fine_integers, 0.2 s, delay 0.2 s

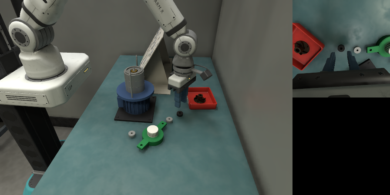R 612 -46 69, 1 0 -100, -54 -84 0, 31. Base. Camera 581 -628 491, -14 81 -57, 99 15 -3
61197,-4599,6901,-30129,8889,-121,3118,0,0,0

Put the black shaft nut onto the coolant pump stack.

61270,-4576,3577,-30118,8923,-125,3118,12,3,0
